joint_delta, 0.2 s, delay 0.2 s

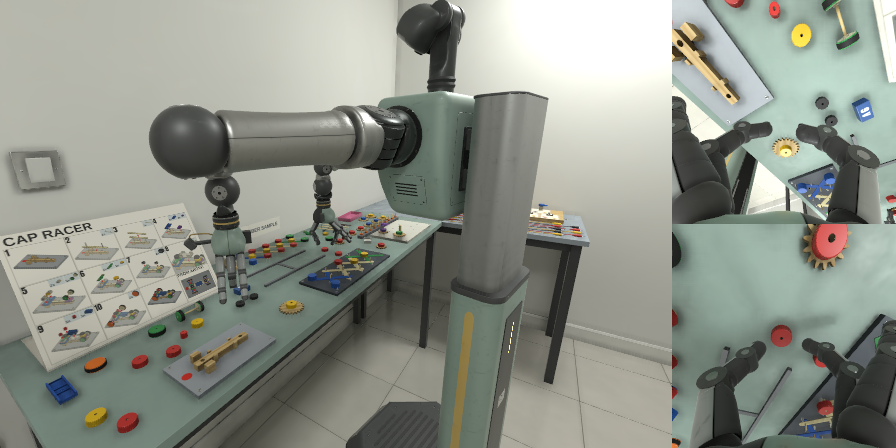R joints 96 11 -122 80 -62 12 -60, 567 -78 41, -2 -2 -100, -77 -64 3, 41, tips 0 -30 145, 23 102 129, 0 29 146, -23 103 129. L joints 114 90 -121 126 -84 -4 -80, 345 439 112, 0 -1 -100, 90 -43 0, 24, tips 0 22 129, 23 -102 129, 0 -20 131, -23 -102 129. Torso joints 743. Base. Camera -343 751 460, 69 -67 -27, -70 -71 -1

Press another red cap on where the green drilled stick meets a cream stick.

R475490491477515489493501t500499499i500500500m500500500r500500500 L500500500500500500500501i500501501m500500500r500500500 B500500500
